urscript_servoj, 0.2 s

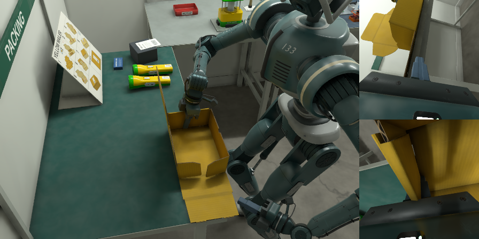R joints 48 32 -71 112 43 -93 72, 408 -92 821, 23 1 -97, 1 100 1, 9. L joints -38 34 4 91 153 -58 -43, 285 277 776, 70 -72 0, 0 -1 -100, 0. Torso joints 402. Base. Camera 603 864 1737, -13 -73 -67, -98 18 -1
servoj([0.8296, 0.5505, -1.2459, 1.9612, 0.7450, -1.6193, 1.2533]) # right
rq_move(235) # right
servoj([-0.6693, 0.5868, 0.0638, 1.5896, 2.6636, -1.0049, -0.7542]) # left
rq_move(255) # left
set_torso([0.402])
set_base([0.000, 0.000, 0.0000])

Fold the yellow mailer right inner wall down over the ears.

servoj([0.8150, 0.5558, -1.2593, 1.9450, 0.7310, -1.6007, 1.2460]) # right
rq_move(255) # right
servoj([-0.6590, 0.5801, 0.0618, 1.5780, 2.6493, -1.0066, -0.7483]) # left
